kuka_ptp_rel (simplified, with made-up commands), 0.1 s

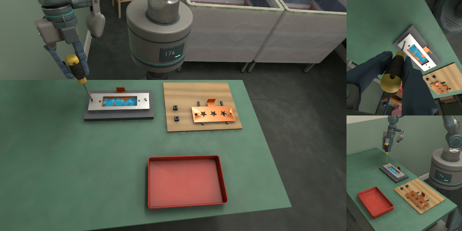R joints 59 23 107 18 43 -80, 355 -442 182, 26 -1 -97, -13 99 -5, 29. Torso joints 144. Base. Camera 818 -427 604, -41 33 -85, 47 88 11

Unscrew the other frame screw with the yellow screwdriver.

PTP_REL {A1 0.68, A2 1.93, A3 -3.21, A4 -0.26, A5 4.76, A6 -12.40}
GRIP(0.2)
